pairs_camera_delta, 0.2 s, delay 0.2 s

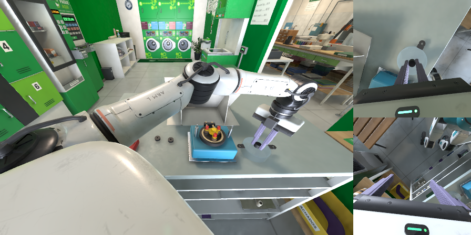R 466 216 28, 0 78 63, -67 -47 58, 128. L 351 114 506, 0 78 63, 56 52 -64, 23. Base. Head 48 39. Camera 1324, 0 -78 -63

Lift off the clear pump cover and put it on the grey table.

R: position x=+0 y=+0 z=+0 | L: position x=+0 y=+0 z=+0 rotation rx=+0.0 ry=+0.1 rz=+0.0 grip=+16 | base forward=+0 left=+0 turn_left=+0.0
